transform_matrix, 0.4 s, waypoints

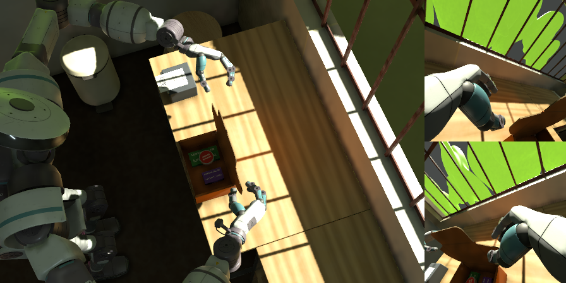R 654 -190 985, -2 87 -50, 100 2 1, 32, tips 21 32 153, 30 84 154, 6 86 155. L 694 225 963, 1 -86 -51, -100 -1 0, 61, tips 21 -17 153, 30 -99 155, 6 -99 154. Base. Camera 461 -679 2644, 8 38 -92, 96 -28 -3
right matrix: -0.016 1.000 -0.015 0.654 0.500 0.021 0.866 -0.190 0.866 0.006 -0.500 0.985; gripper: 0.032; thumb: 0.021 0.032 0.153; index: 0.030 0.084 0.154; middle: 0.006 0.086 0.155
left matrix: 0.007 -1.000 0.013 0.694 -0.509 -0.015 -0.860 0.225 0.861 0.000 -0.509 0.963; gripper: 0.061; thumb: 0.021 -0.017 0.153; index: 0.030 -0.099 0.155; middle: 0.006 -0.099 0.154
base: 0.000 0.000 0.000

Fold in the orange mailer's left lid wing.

right matrix: -0.020 1.000 -0.023 0.656 0.500 0.030 0.866 -0.109 0.866 0.006 -0.500 0.982; gripper: 0.023; thumb: 0.022 0.038 0.152; index: 0.030 0.079 0.153; middle: 0.006 0.082 0.154
left matrix: 0.007 -1.000 0.013 0.695 -0.509 -0.015 -0.861 0.226 0.861 0.000 -0.509 0.963; thumb: 0.022 -0.017 0.153
